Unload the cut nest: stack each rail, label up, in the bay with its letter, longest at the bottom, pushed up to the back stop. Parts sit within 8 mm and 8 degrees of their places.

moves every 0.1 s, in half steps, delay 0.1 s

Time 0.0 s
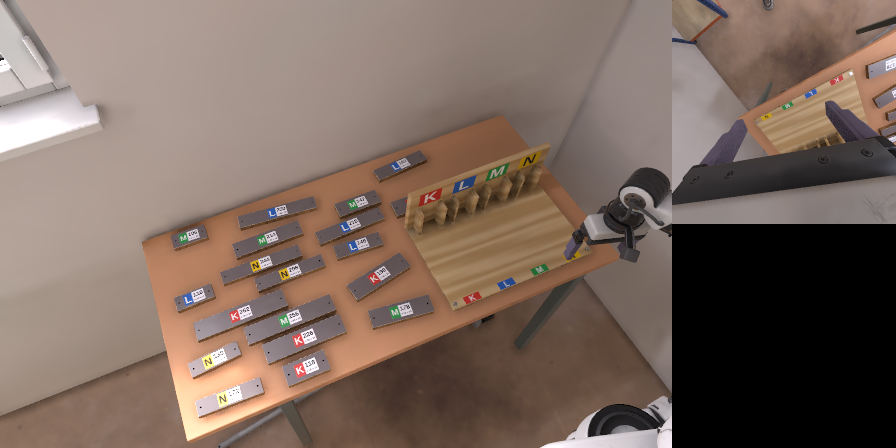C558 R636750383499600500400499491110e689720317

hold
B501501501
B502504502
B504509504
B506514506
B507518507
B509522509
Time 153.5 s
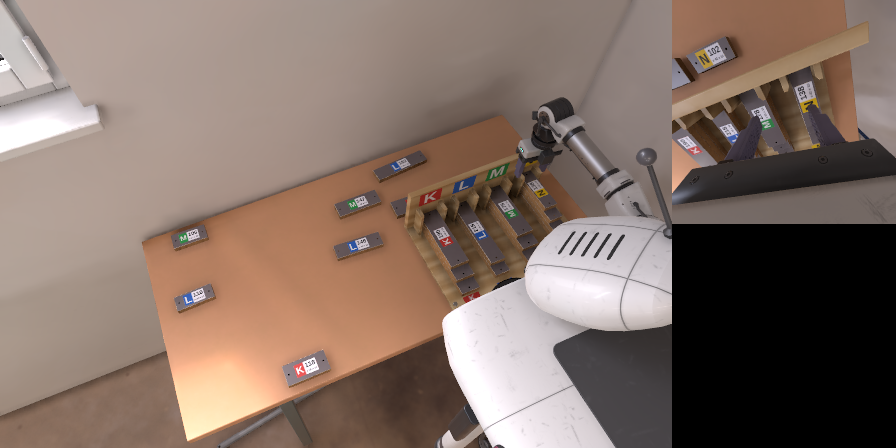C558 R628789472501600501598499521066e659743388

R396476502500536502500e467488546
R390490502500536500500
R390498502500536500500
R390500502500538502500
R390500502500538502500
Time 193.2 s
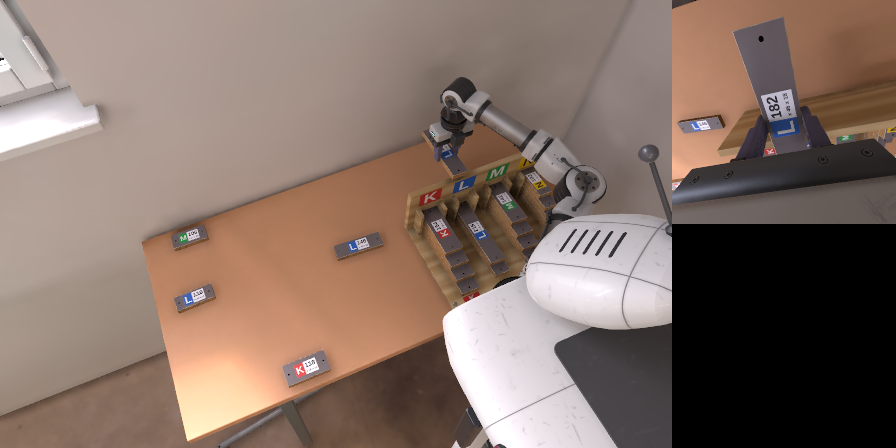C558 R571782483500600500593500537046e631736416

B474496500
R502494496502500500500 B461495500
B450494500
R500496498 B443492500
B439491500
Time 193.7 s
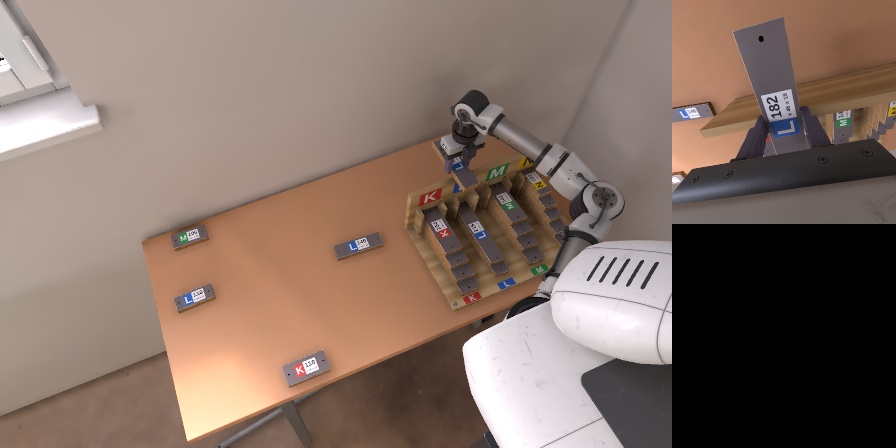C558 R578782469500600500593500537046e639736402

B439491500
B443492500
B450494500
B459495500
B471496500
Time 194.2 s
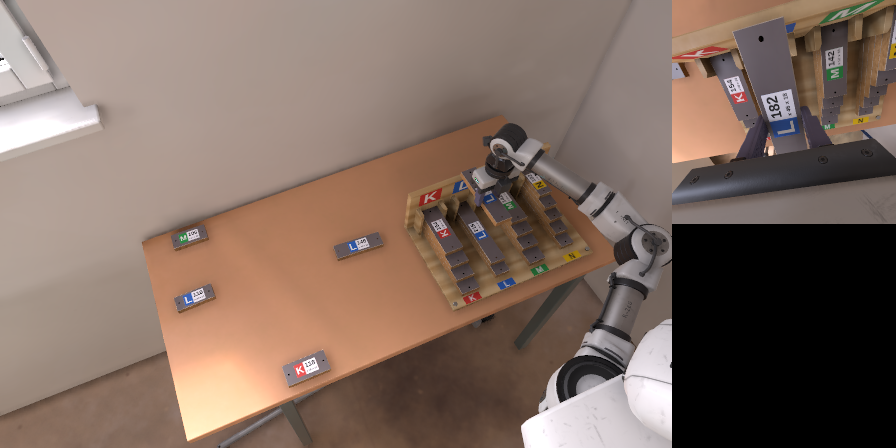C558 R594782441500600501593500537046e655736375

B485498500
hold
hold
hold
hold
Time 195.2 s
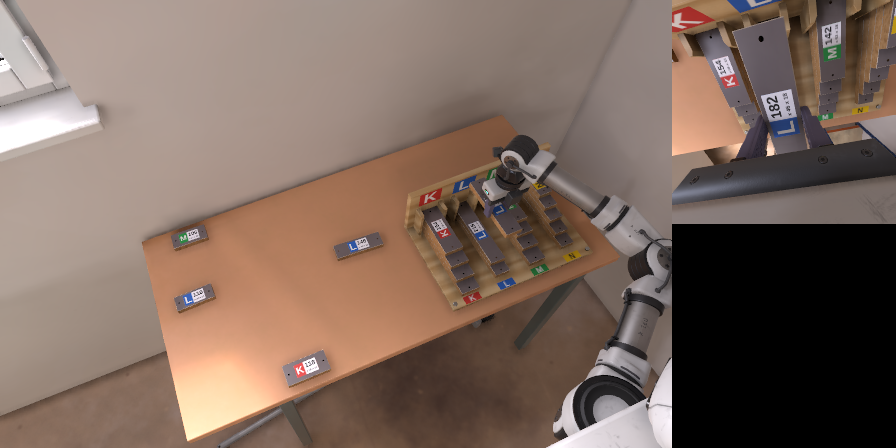C558 R598782434500600500593500537046e658736368

R496550512
R494560514
R494564516
R494564516500500500500
R494566516
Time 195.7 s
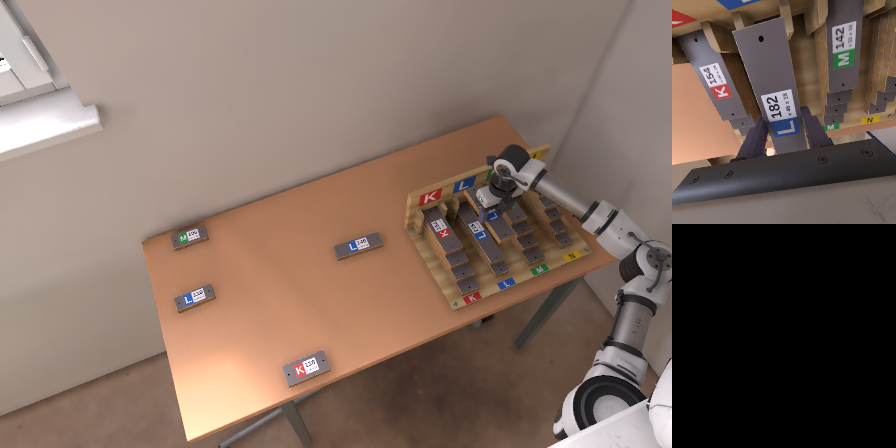C558 R597796437500600499593500537046e657742370

R494566516
R494564518
R494562518
R494552516
R494538516
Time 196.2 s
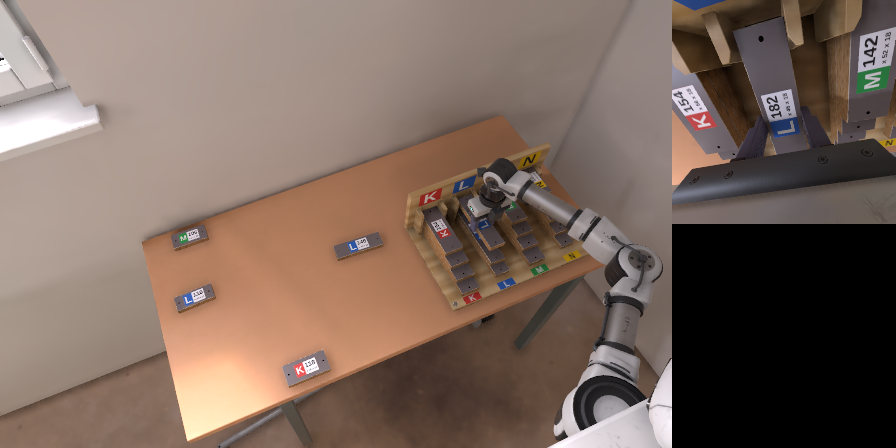C558 R595814442500600499593500537046e653751373

R496522512
R496510508500500500515
R496504506
hold
hold
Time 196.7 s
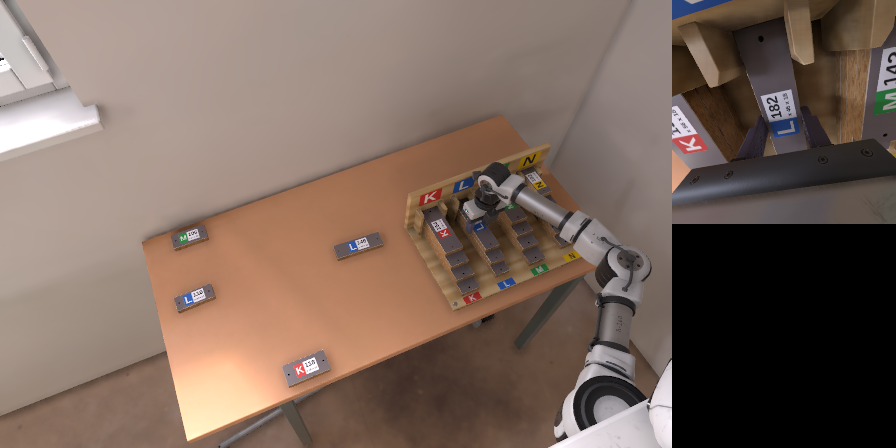C558 R594820444501600498593500537046e650754374

hold
hold
hold
hold
hold
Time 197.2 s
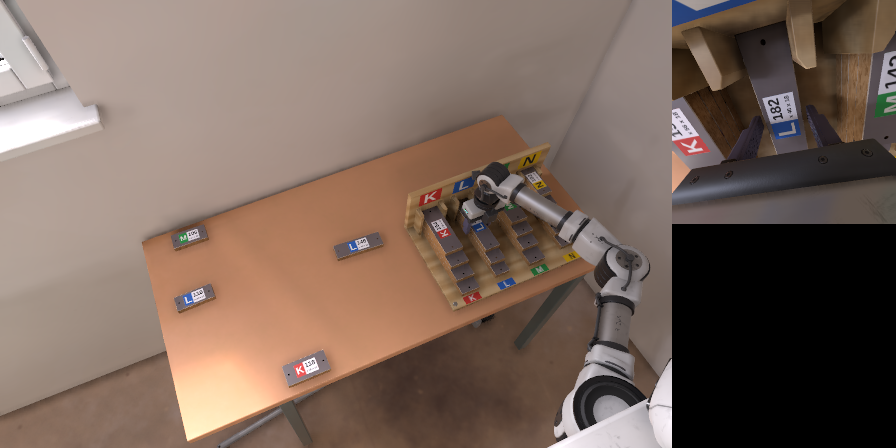C558 R594820445500600499593500537061e649754374

hold
hold
hold
R500500502
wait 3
R500480500
R500462500502502500500
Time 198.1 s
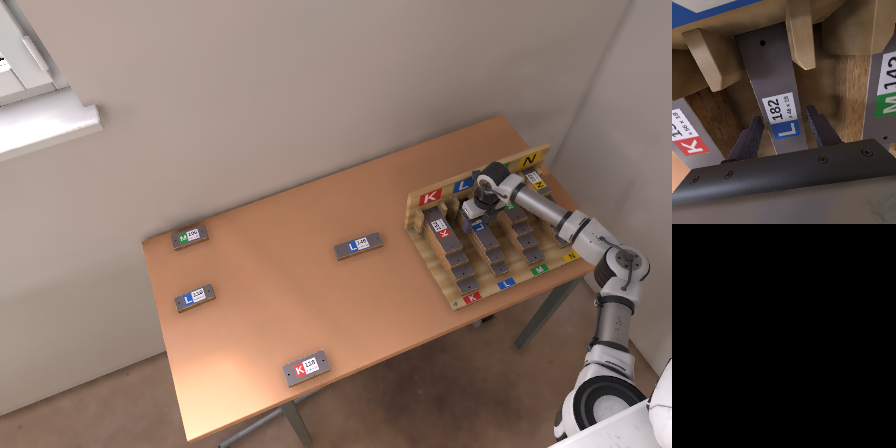C558 R594820445500600499593500538061e649754374

R496448496
R488448490502504500500
R472458478500510500500
R456474465500516500510
R439486451500522500500
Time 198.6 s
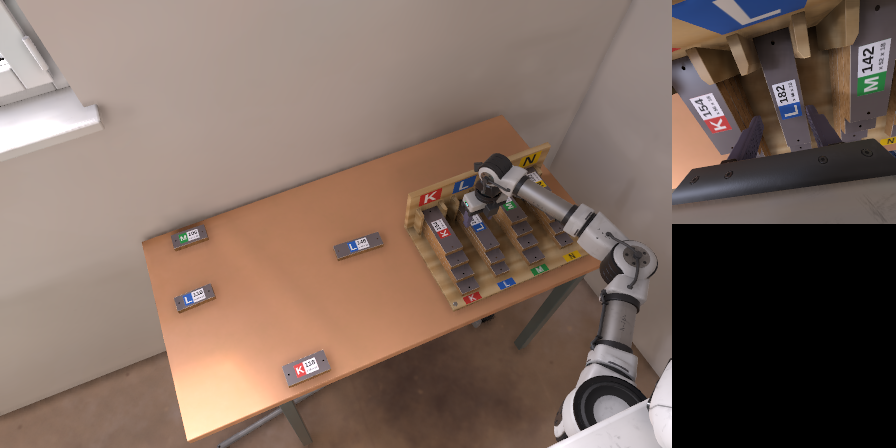C558 R591808443500600500594500533061e650748374

R427492441498526500500
R419496435498530500500e480504510
R415500433500532500500
R413502431500532500500
R415500433500530500500
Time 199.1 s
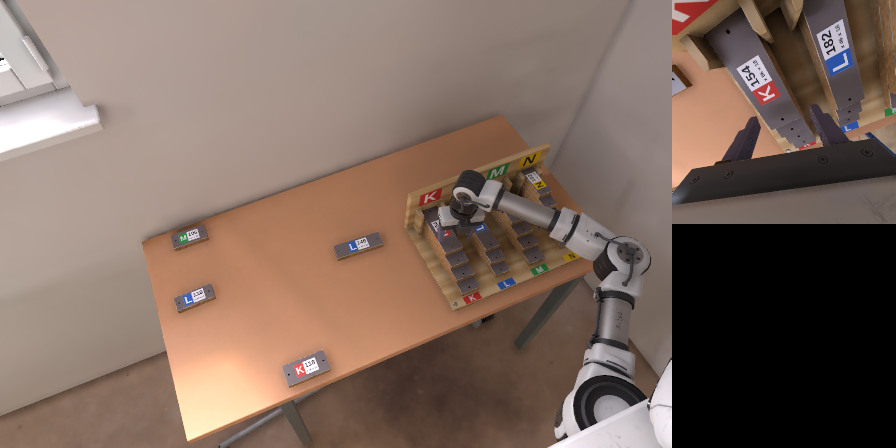C558 R571806427500600500600500509071e646747376

R415502433500530502500
R413506433498532502500
R415508431498532500500
R415510431500532500500
R415510433500532500500
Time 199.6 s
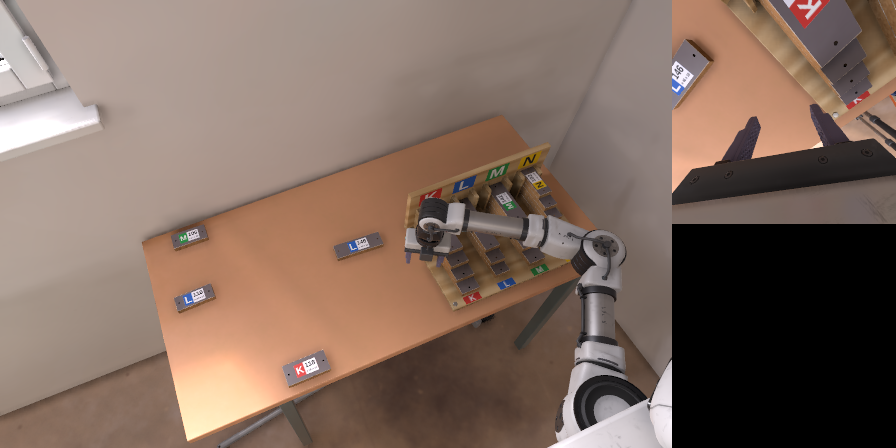C558 R547806408500600500598500480071e633746380

R415510433500530500500
R415510435500530502500e428510511
R415512433500532502500
R415512433498532500500
R415510433498532500500
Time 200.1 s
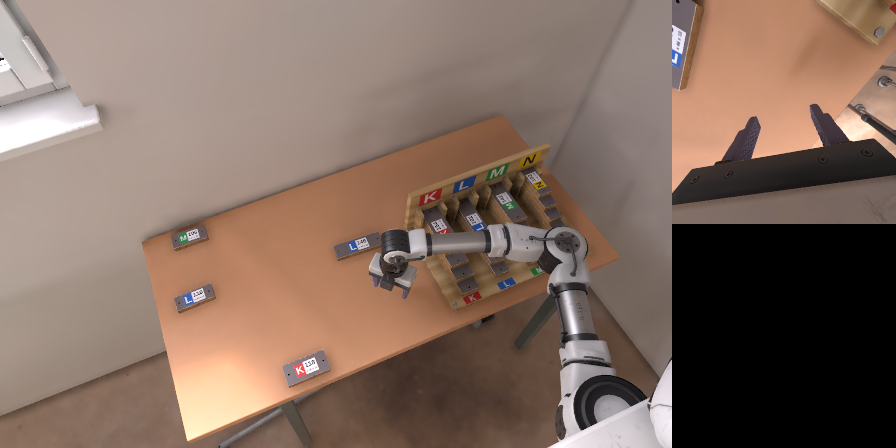C558 R524809390500600500588500452071e614747383

R415510435500530500500
R415512433500530500500
R415512433500532502500
R413510433500532502500
R413510433500530502500
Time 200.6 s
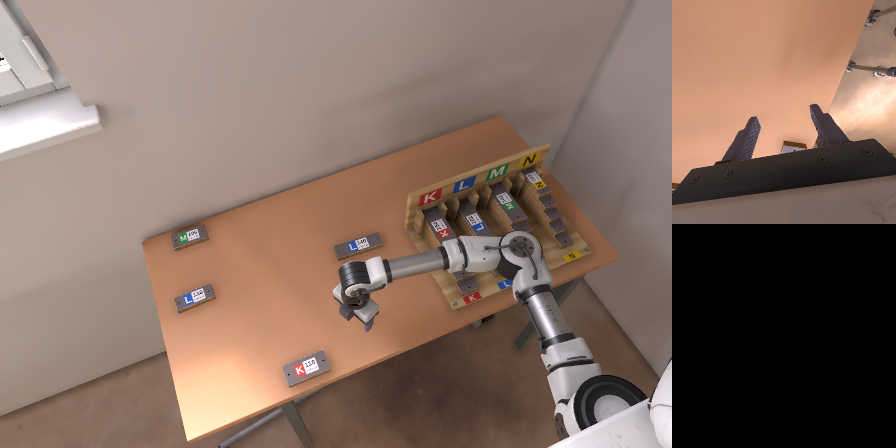C558 R501813371500600500570500429071e590748381

R415510433500530500500e410514469
R417510435500530500500
R419510437500528500500e417504459
R439510449500522500500e433446459
R461510461500514500500e443378449
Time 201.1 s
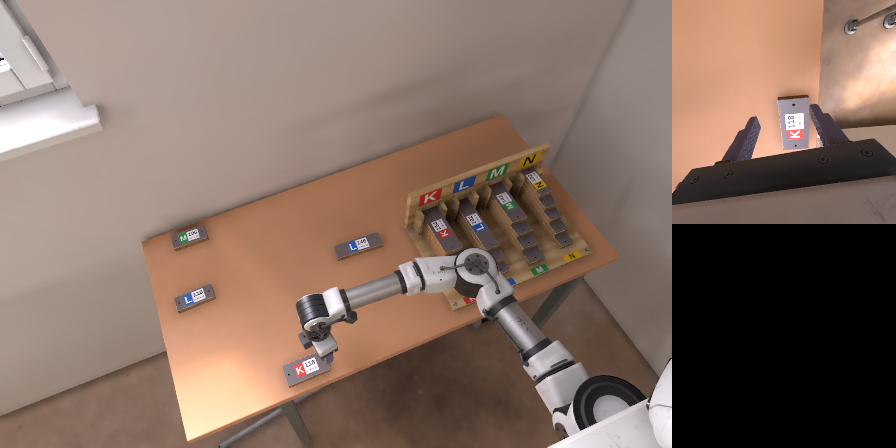C558 R478816353501600500547499412071e566750372

R470504478500512502500e451374443
R474504488500512502500e461424451
R482518492500508502500e472470470
R492520494e484490484
R498508498e494496494
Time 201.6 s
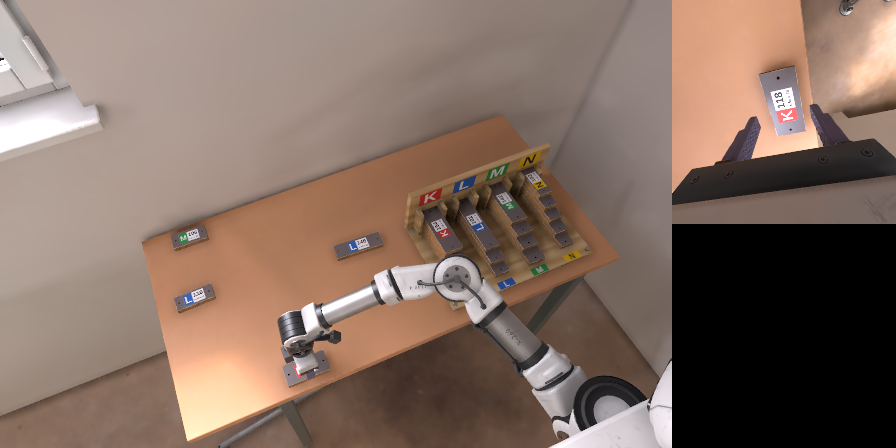C558 R469818347500600500537500407071e553728360

R500500500500500500500
hold
R500502500
hold
hold
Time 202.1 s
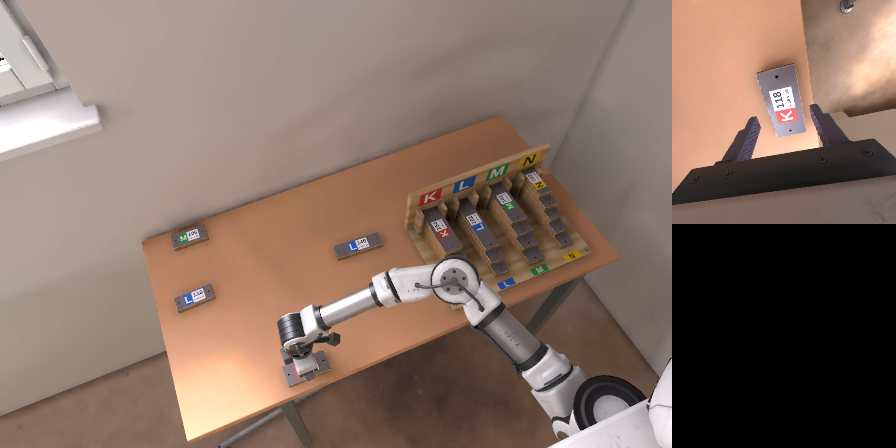C558 R469820346500600500537500407071e553728359

R500502500
hold
hold
R500502498
R500514498
R500528498
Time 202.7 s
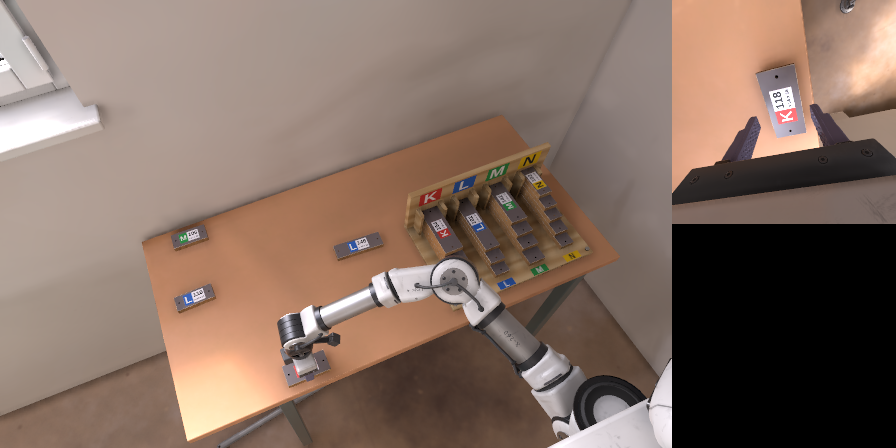C558 R469820346500600500537500407071e552728359

R500538500
R500540500
R500536500
R500530500500498500460
R500518500500498500460
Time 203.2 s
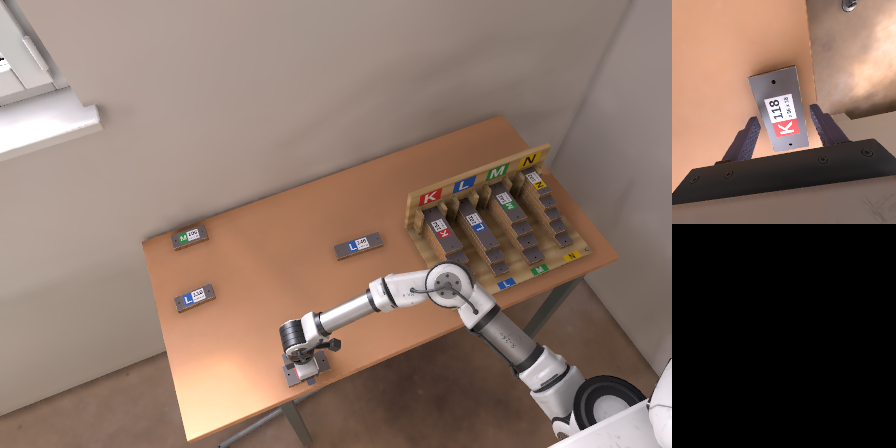C558 R469829346500600500537500407071e551733359

R500508500500500500460
hold
R500500500500500500460
R500500500500500500490
R500500500500500500490
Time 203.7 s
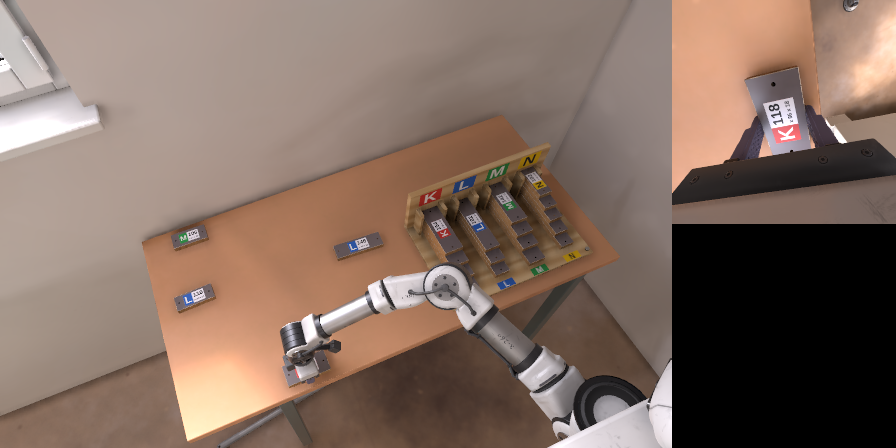C558 R469832346500600500537500407056e550735359

R500500500498500500490
hold
R500500500500500500500
hold
hold
hold
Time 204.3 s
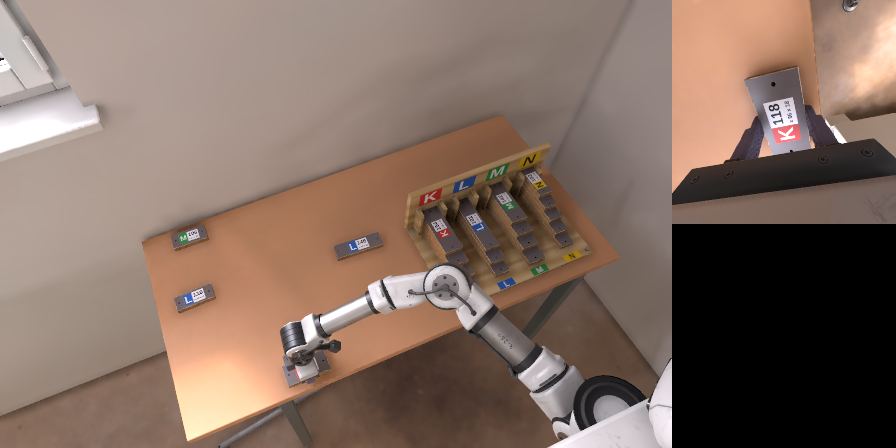C558 R469832346500600500537500407055e550735359

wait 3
R500498500
hold
hold
R500500500
R500496500
R500480500
R502462502
R512452510500496500500e518464504
R526450520500488500500
R545462539500480500500
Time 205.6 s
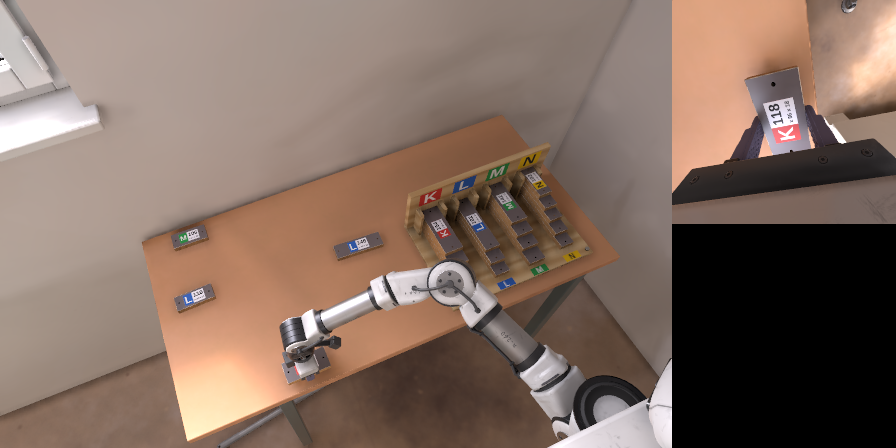C558 R469825347500600500538500408055e552730359

R561476553500474500500
R573482565500468500500
R581482569500464498500
R583480571500462498500e587496543
R583480571500462500500e593506543
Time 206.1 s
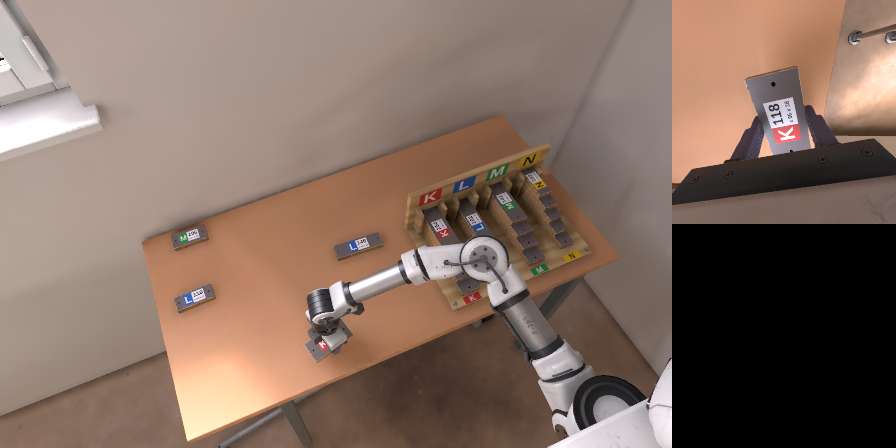C558 R486817362500600500561500421055e570722369

R583482573500464500500e592500533
R583480573500462498500e592508529
R583480571500462498500e594520527
R583480573500464500500
R583480573500464500500
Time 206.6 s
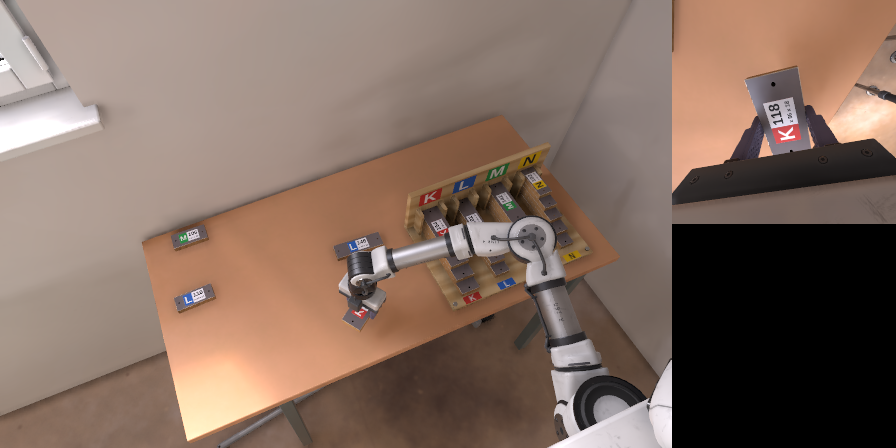C558 R509812382500600500585500447055e595725378

R581478571500462500500
R581480571500462500500
R583482571500462500500
R583480573500462500500
R583480573500462498500
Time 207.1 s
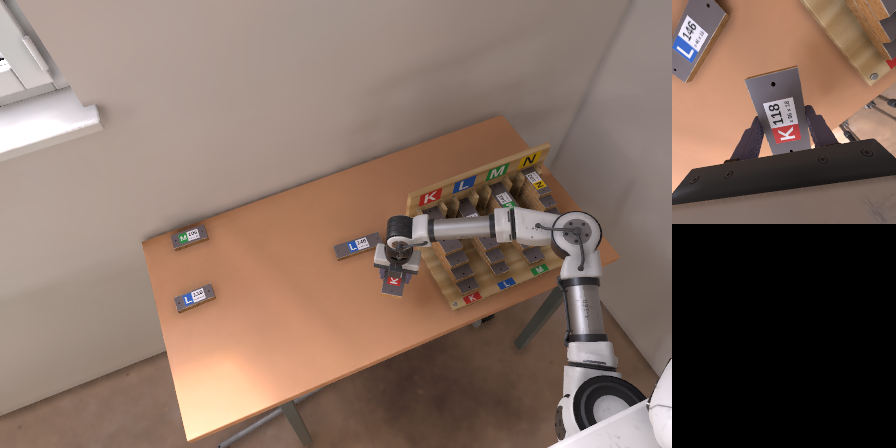C558 R532806401499600500598501480055e617725379

R581480573500462498500
R581480571500462500500
R581480571500464500500
R579480569502464500500
R569482563502468500500
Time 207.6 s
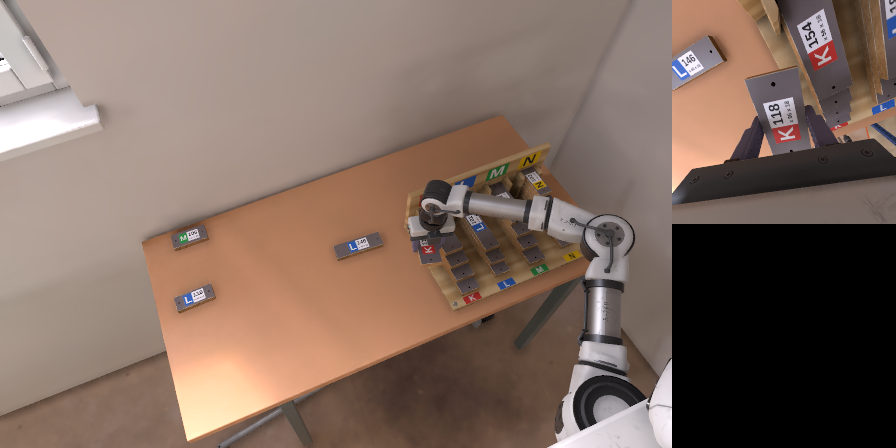C558 R554801421500600499599500515055e632726377

R557486551500474500500
R541492537500480500500
R526494524500486500500
R512496512
hold
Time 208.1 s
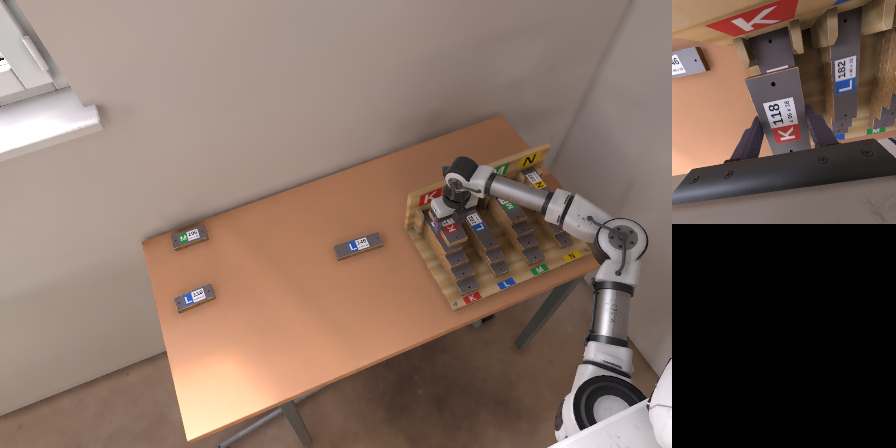C558 R568798434500600500593500536055e638728376

hold
R496512508
R492526520
R486542530
R483548536
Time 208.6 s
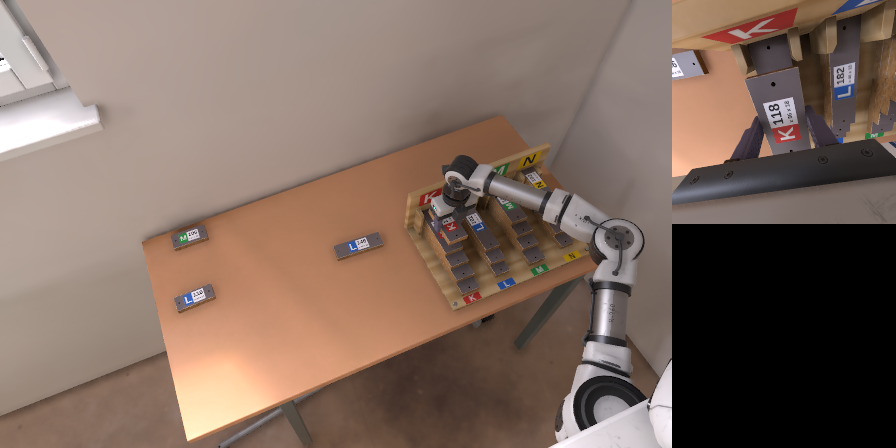C558 R568800436500600499593500537055e636730377

R486542534
R488532528
R492520518
R496510512502498500515
hold
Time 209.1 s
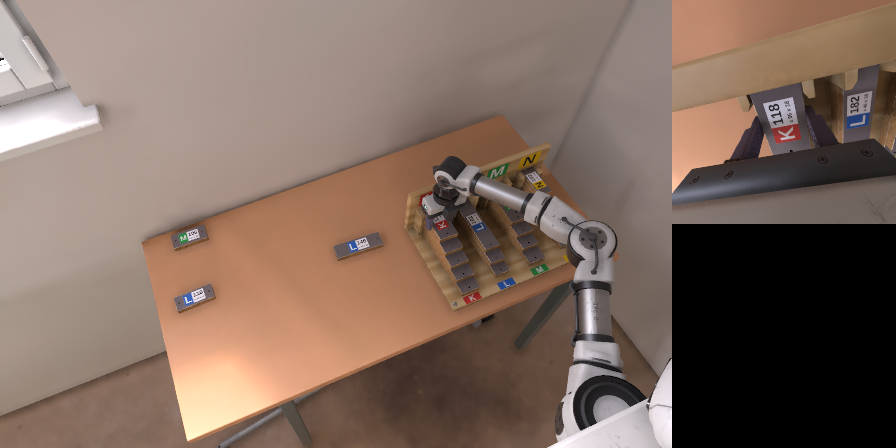C558 R565811443500600499593500537056e628738381

R498502506
hold
hold
hold
hold
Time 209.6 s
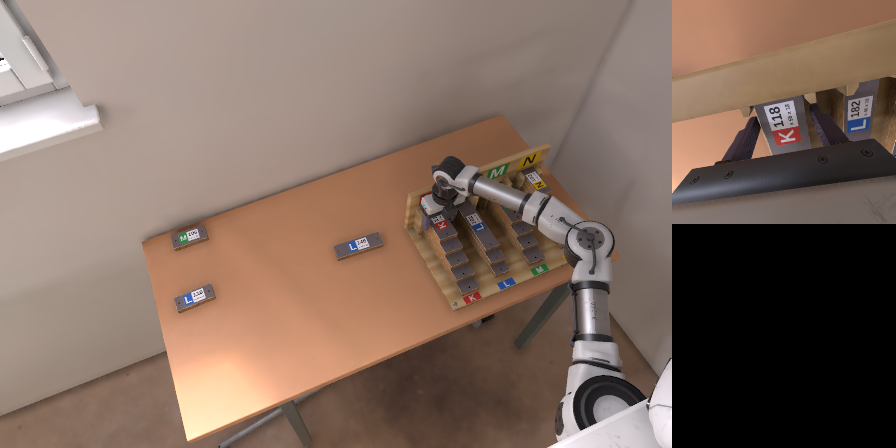C558 R564811444500600500593500538070e627738381

hold
hold
R500482500
R500460500500502500500
R494442500500506500500
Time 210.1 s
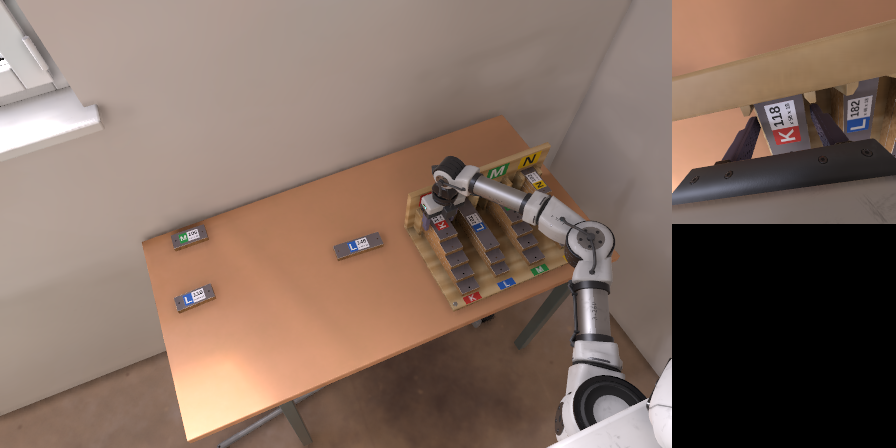C558 R564810444500600500593500538070e628737381

R488432498500512500500
R476438498500522500500
R468448498500530500496
R462454497498534500500
R464456499500536500500
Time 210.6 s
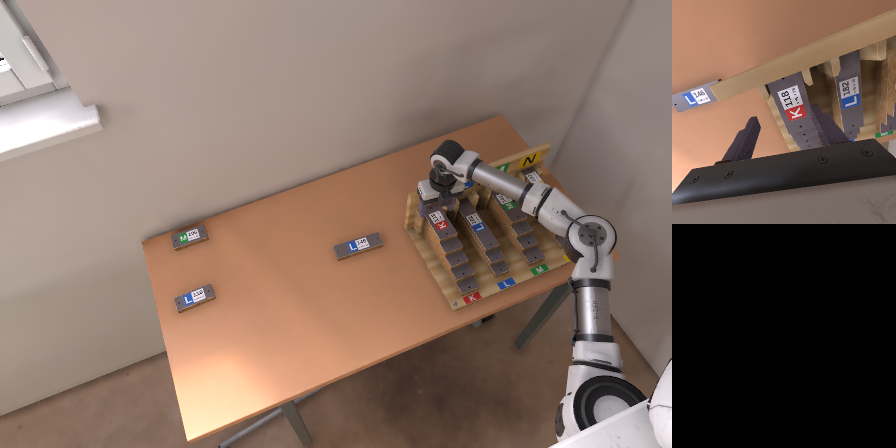C558 R560794444500600500597500522070e624730380

R462466497500538500500
R462476497500538500500
R462490497500536500500
R462506497500536500500
R464520497500536500500
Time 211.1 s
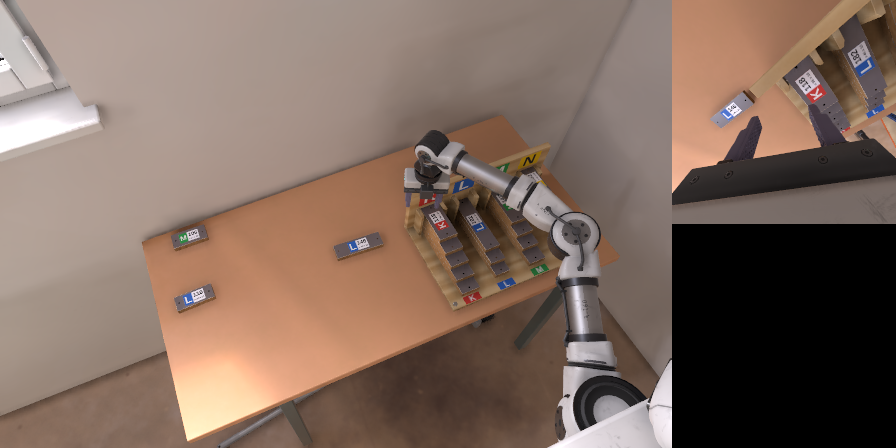C558 R549786443500600500599500488066e614726380

R464530497500536500500
R462534497500536500500
R462536497500536500500
R464538499500536500500
R462538499500536500500
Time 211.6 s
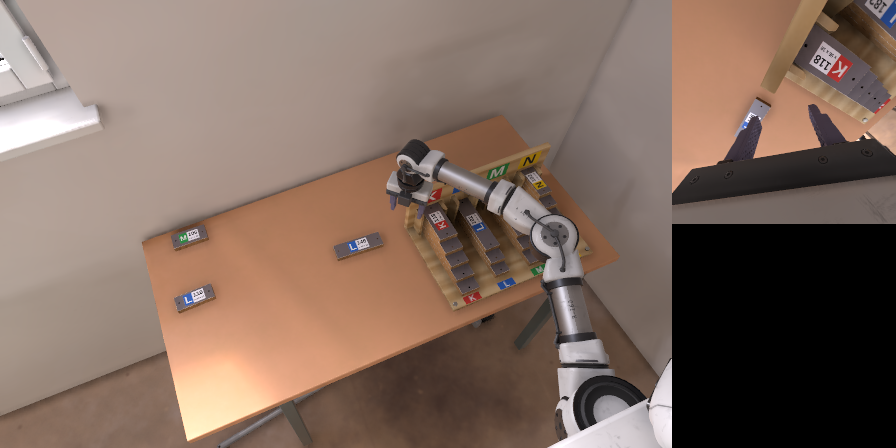C558 R539794443500600500589500455066e605730381

R462536497500536500500
R462536497500536500500
R462536497500536500500
R462538497500536502500
R462538497500536502500
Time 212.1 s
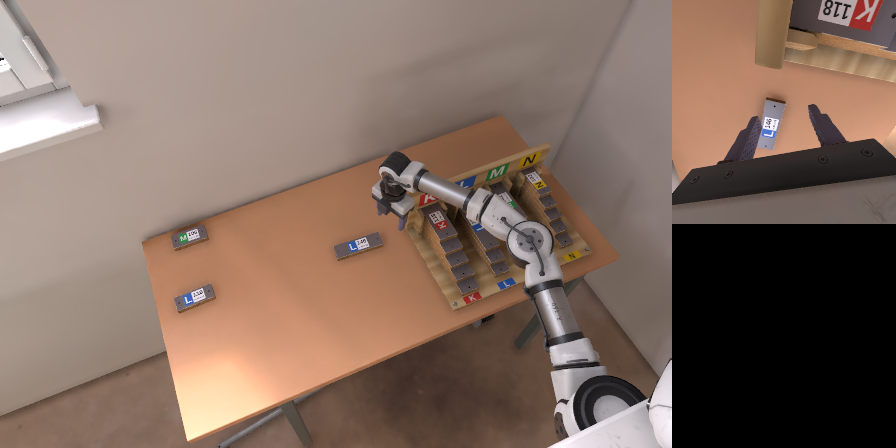C558 R529804442501600500568499427066e595736381

R464536499500536500500
R466534500500534500500
R468528498502530500500
R476522498502522500500
R486514500500514500500
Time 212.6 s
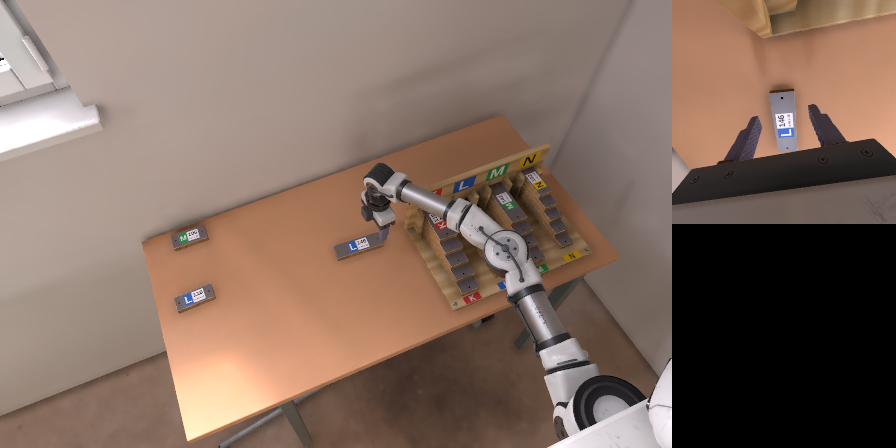C558 R519813441500600500541500409066e585743379

hold
R498502500500502500500
hold
hold
B501501500
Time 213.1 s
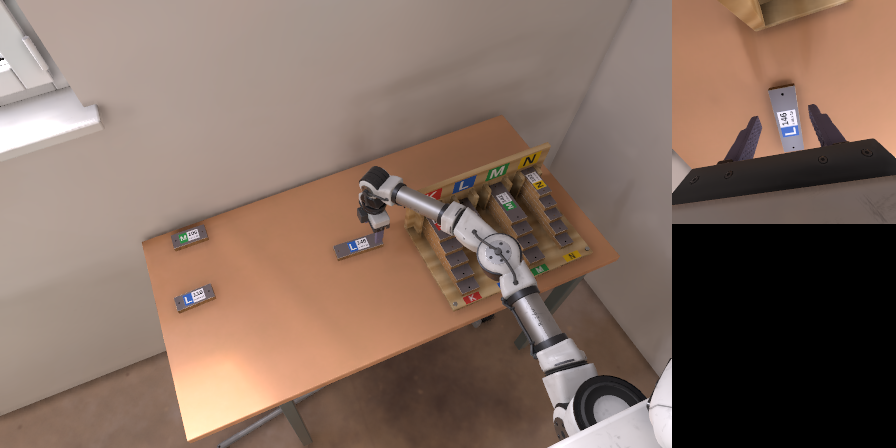C558 R518815441500600500535500406066e582744379

B502503500
B503506500
B505510500
B506514500
B508517500
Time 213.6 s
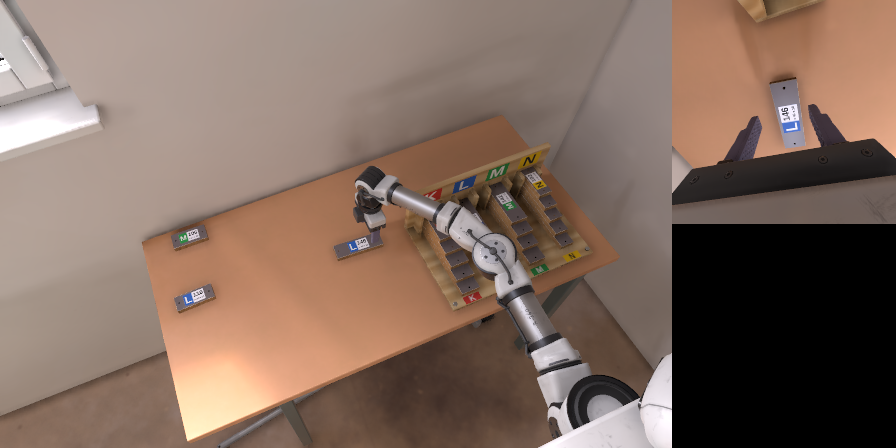C558 R514815442500600500535500406066e579744379

B509519500
B511522500
B512526500
B513529500
B515531500
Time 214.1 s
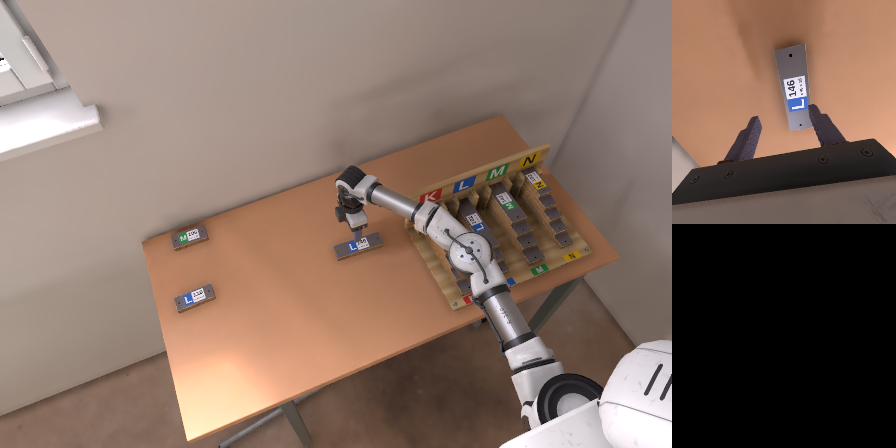C558 R501815443500600500535500406066e567744380

B516533499
B517535499
B518537500
B518539500
B519541500
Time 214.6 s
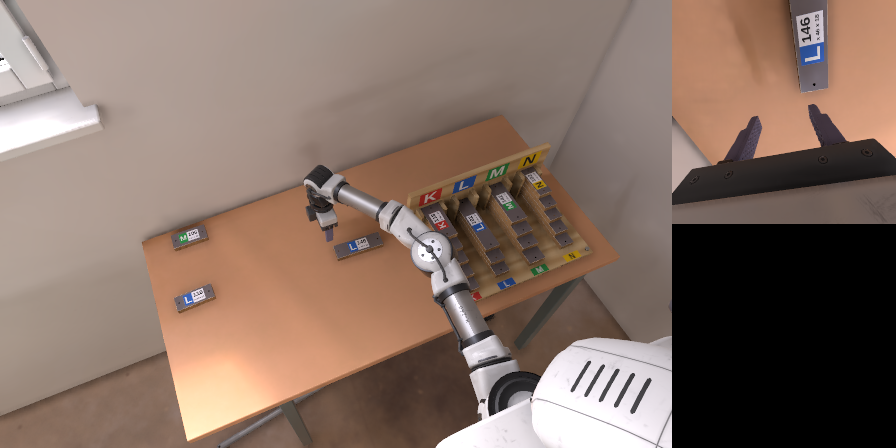C558 R480815444500600500535500406066e547744381

B520542500
B521543500
B521544500
B521545500
B521545499
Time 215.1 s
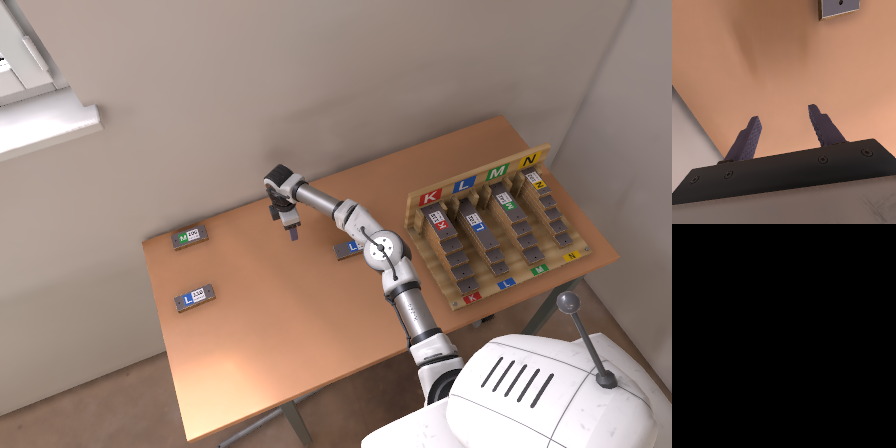C558 R454815446500600500535500406066e521744383

B521545499
B521545500
B521544500
B521543500
B520543500
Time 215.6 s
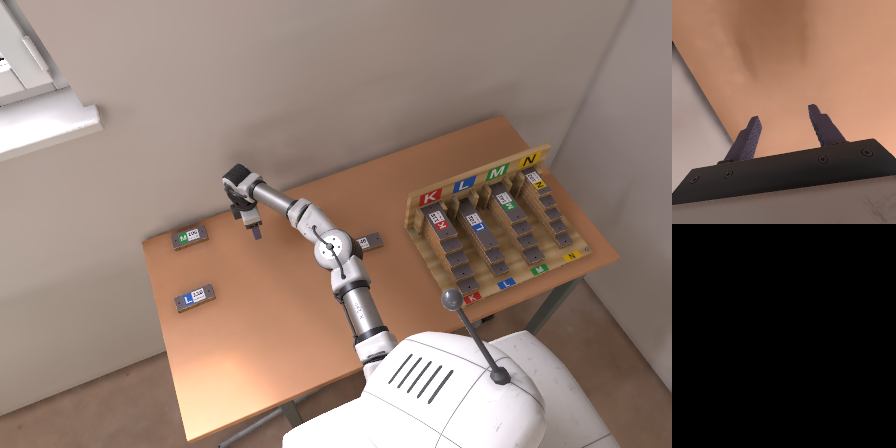C558 R427815448500600500535500406066e494744385

B520542500
B519540500
B518538500
B517536499
B516534499
